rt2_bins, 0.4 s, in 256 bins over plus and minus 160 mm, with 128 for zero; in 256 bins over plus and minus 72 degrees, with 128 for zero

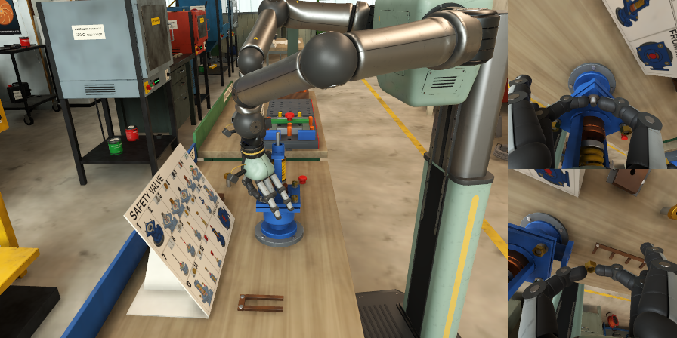R 499 -73 959, -10 -3 -99, 26 -97 1, 10, tips 0 -17 129, 23 78 145, 0 11 132, -23 84 143. L 508 112 917, -12 -8 -99, 58 -82 0, 12, tips 0 17 129, 23 -91 138, 0 -13 131, -23 -91 139. Base. Camera 586 1059 1434, -6 -91 -40, -100 8 -4

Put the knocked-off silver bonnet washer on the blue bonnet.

0 128 128 128 128 128 128 255 128 128 128 128 128 128 128 128 128 128 128 128 128 128 126 128 128 128 255 128 128 128 128 128 128 128 128 128 128 128 128 128 128 128
